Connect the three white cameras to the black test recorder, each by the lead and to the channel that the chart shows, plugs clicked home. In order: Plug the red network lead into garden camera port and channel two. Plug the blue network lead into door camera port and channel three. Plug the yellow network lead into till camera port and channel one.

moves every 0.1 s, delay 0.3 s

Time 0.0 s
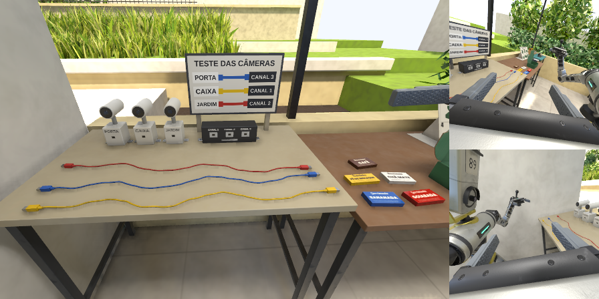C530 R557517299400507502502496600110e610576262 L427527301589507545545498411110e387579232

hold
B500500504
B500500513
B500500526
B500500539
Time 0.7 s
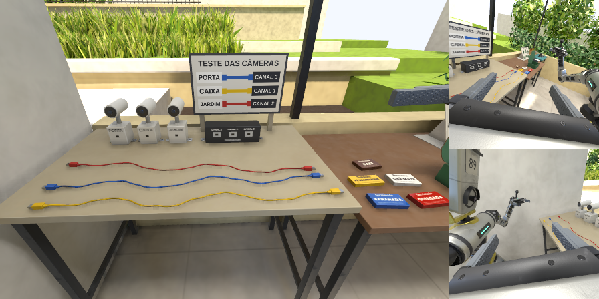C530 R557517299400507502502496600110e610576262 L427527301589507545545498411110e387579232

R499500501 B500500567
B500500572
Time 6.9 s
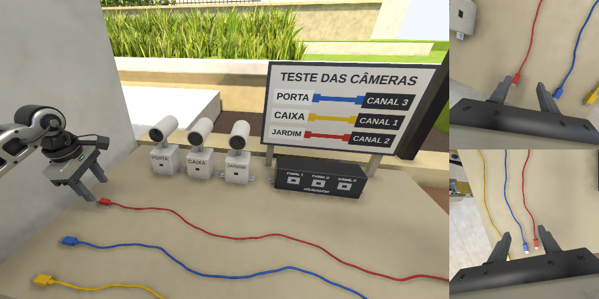C530 R610579301489599498519504598056e631546235 L416591352505599515492516402053e391558279

R523522501498502484500 L495508508499504519500
R523521501498502484500 L495507508498504519496
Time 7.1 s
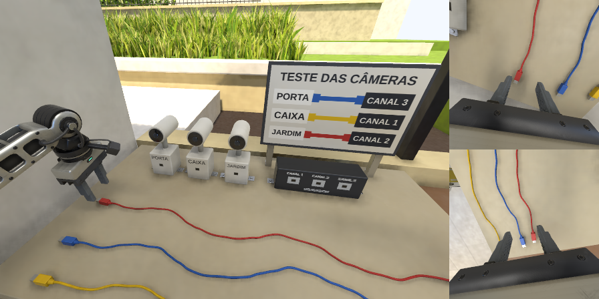C530 R615583301501600496521503598052e631547235 L415592354491599514487513402050e394557282

R522520500498501484500 L496507508498504518500
R521519500497501485500 L496507507498504517500e510496511
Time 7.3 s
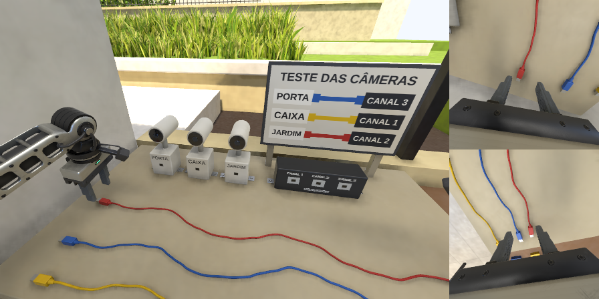C530 R620588301513599495523502597048e631548236 L414594356478597513483510402050e396557285

R517515500498501488500 L496505506499504514500e507493509
R511510501499501492497 L497503505500503510500e505494507
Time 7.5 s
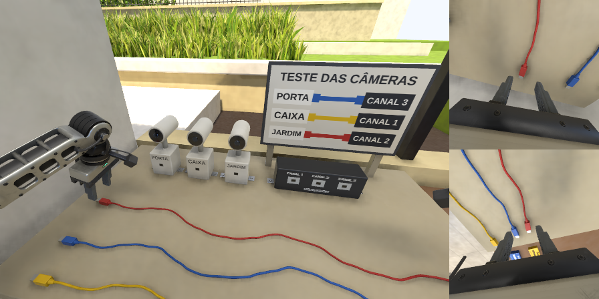C530 R625593301525597493524501597048e631550236 L413596357465593513479505402046e399557287

R506505500500501495500 L498502502500501505500e502495504
R502503500 L499501501500500502500
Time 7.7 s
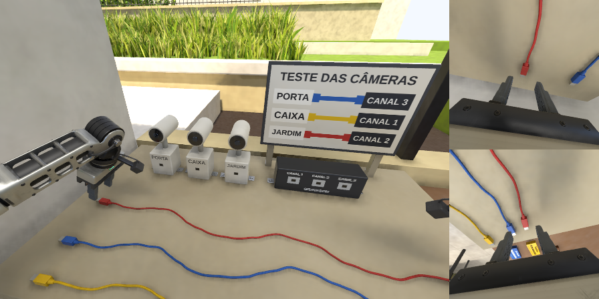C530 R629596301534594491525501597048e630551237 L412597359455589513475502403046e401556289

R501501500
hold
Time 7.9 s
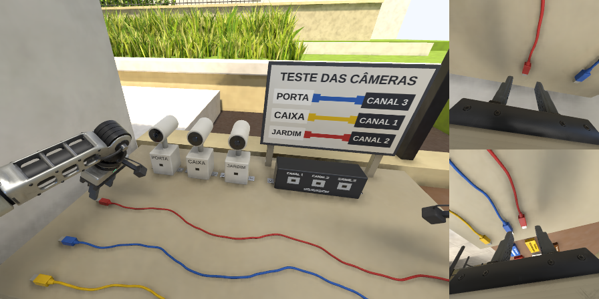C530 R630597301537592490526500597045e630552238 L412597359451586513474500403046e401555290

hold
R500500500500500500483 L500501500500500500482
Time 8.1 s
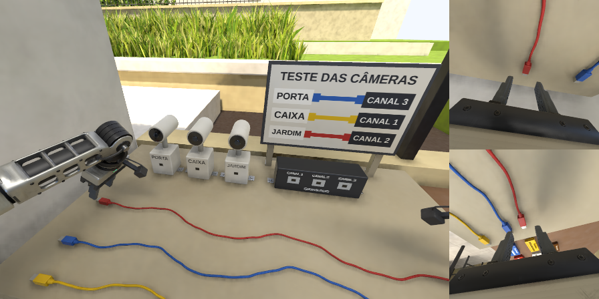C530 R631598301538592490526500597045e630552238 L412597360451586513474500403046e402554291

R500503499 L500504500
R501508499 L500508500
R501514499 L501513499
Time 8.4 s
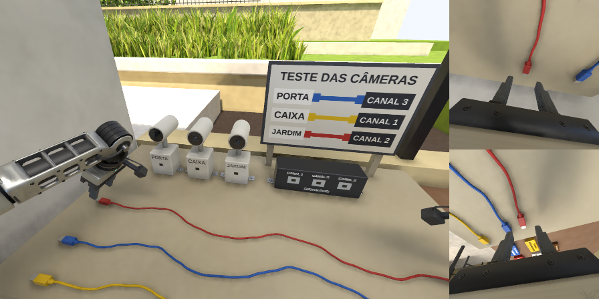C530 R631598301538592490526500597043e630552238 L412597360451586513474500403037e402554291

R501518499 L501517499
R501518499 L500518500
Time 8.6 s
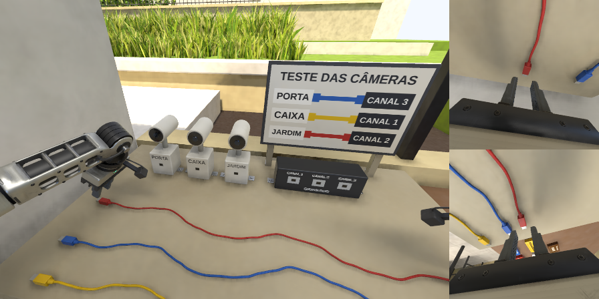C530 R631599301538592490526500597028e630552237 L412599360451586513474500403028e402555290

R501516500 L500516500500501500500
R500511500 L500512500
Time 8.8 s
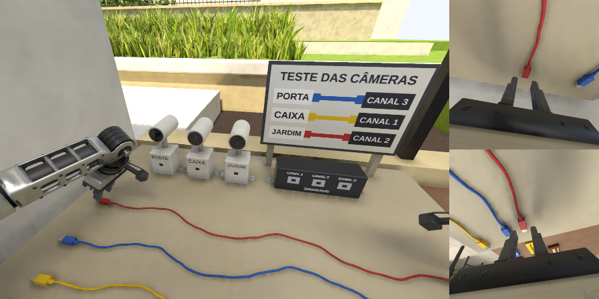C530 R631603301538592490526500597028e630553237 L412603359451586513474500403028e402556290

R500507500 L500507500
hold
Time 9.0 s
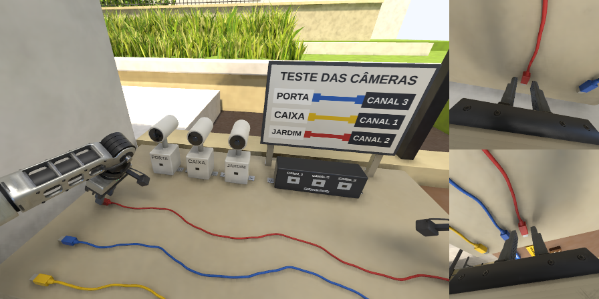C530 R631607301538592490526500597028e630554237 L412606359451586513474500403028e402557290

hold
R500500500500500500472 L500500500500500500472
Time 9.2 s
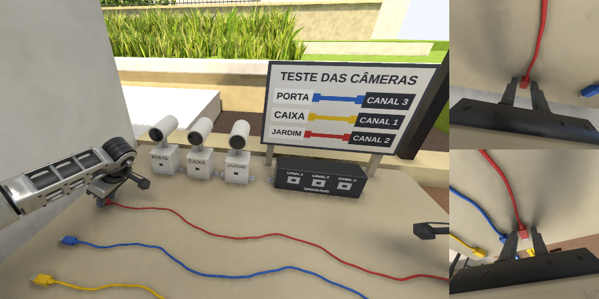C530 R631608301538592490526500597028e630554237 L412608359451586514474500404028e402558290

hold
hold
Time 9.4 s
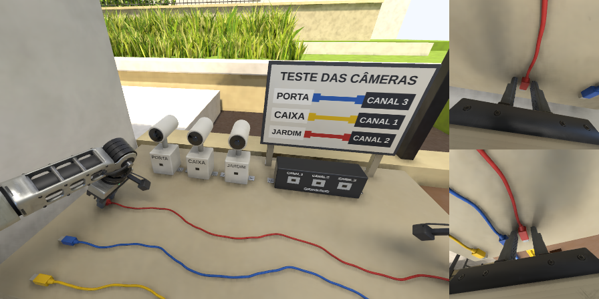C530 R631608301538592490526500597028e630554237 L412608359451586514474500404028e402558290

hold
hold
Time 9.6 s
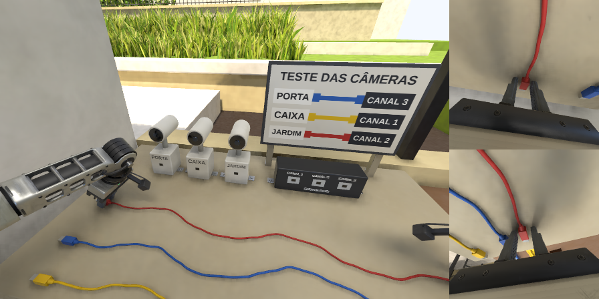C530 R631608301538592490526500597015e630554237 L412608359451586514474500404015e402558290

hold
R498494501500498500500 L502494500500502500500
R497487503500494500500 L505487501500505500500
R494478506500489500500 L509478501500510500500
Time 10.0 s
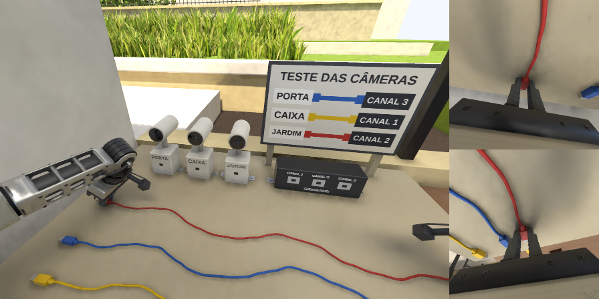C530 R631608301538592490526500597015e630554237 L412608359451586514474500404015e402558290

R491473509500485500500 L516473502500513500500
R485475514500483500500 L526476502500515500500
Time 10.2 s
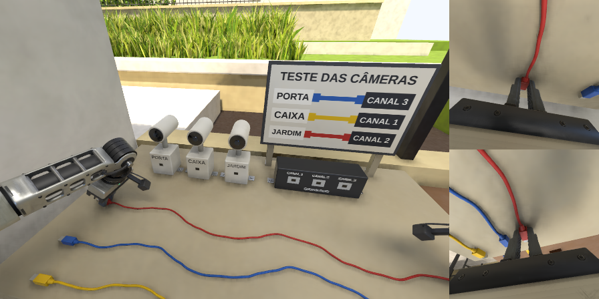C530 R631607301538592491523500597015e630553237 L413606359451586515471500404015e402557290

R479483519500482500500 L535484502499517500500
R474492523499481500500 L542492503499517500500
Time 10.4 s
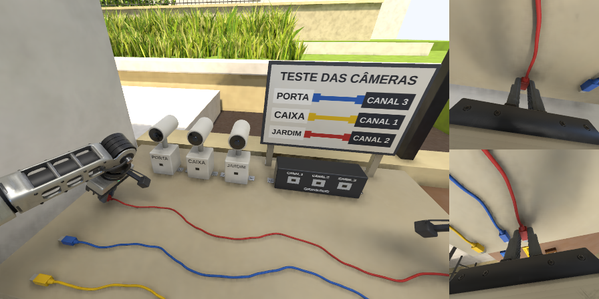C530 R629602303539592495514500599015e630552237 L415601360453586519463500407015e401555290

R471496525500481500500 L547496503500517500500
R470498526500481500500 L550498503500517500500
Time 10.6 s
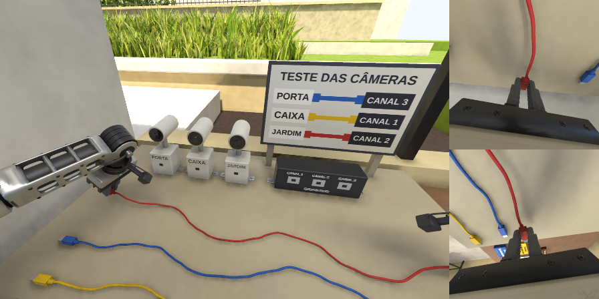C530 R626597306539592500501500600015e629553240 L422596360455586524452500412015e402554291

R469498526500481500500 L550498502500517499500
R469498526500482500500e491503523 L550498502500517499500
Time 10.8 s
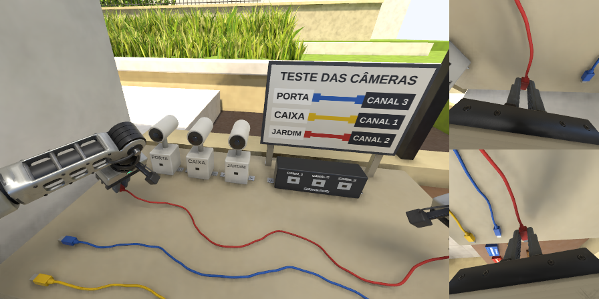C530 R620595311539592505486501599015e627556245 L431595361459586529442500419015e405554293

R470498526500482500500 L549498502500517499500
R470498526500481501500 L550498502500517500500
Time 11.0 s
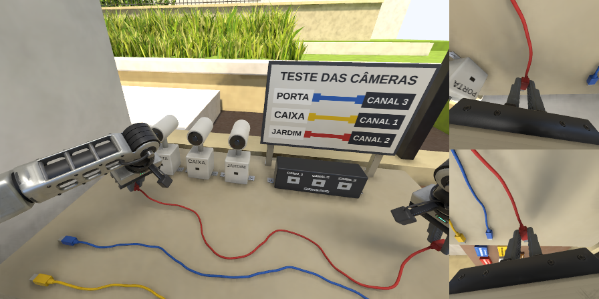C530 R613595317538592510472501596015e625559250 L442594361463586535431500427015e409554296

R469498526500481501500 L550498502500517500500
R469498526501481500500 L550497502500517500500
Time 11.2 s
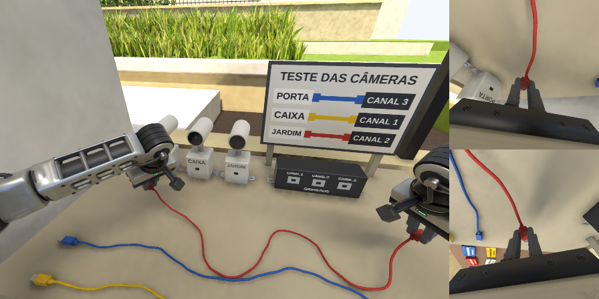C530 R606594323536592515459501591015e623559255 L453594362468586539423500437015e414554299

R468498526501481500500 L549498501500517499500
R468498526500481500500 L550498501500517499500
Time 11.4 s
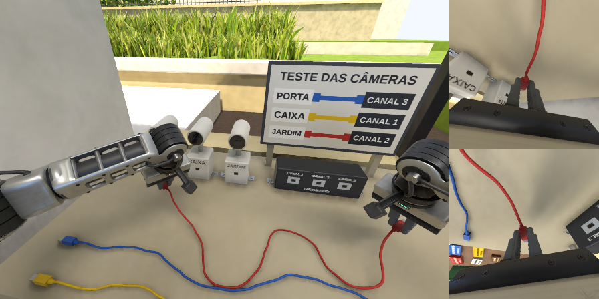C530 R600594328533592520446501584015e620560260 L464594362473586543415500447015e419554301

R469497525500481501500 L550498501500517500500e528502507
R469498525500481501500 L550498501500517500500
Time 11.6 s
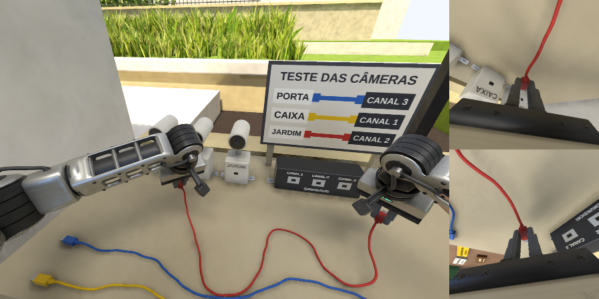C530 R593593334530592525435500576015e617561265 L475593362479586546409500458015e425554303

R469499525500482500500 L549499501501517500500
R472501524501482500500 L545501503501517499500
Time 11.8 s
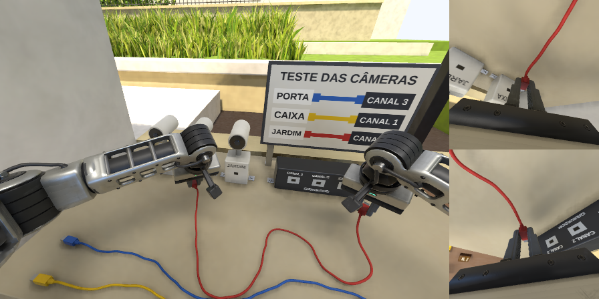C530 R586593340526592529425501566015e613561270 L486592363485586548404500470015e431554305

R477504523501481501500 L538505505500517499500
R486510521500482501500 L527510509500517500500
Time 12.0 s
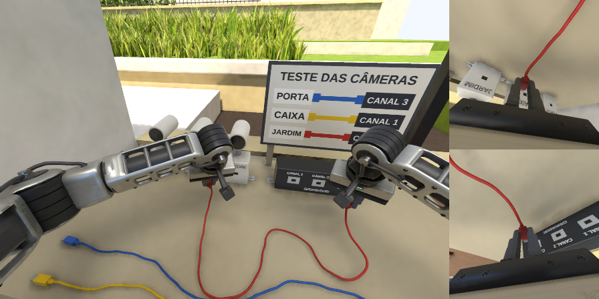C530 R579593345521592532416500554015e609561274 L496592363491586550401500483015e437553307

R494515518500484500500 L516514512500515500500
R498514512501488500500 L507514510500511499500
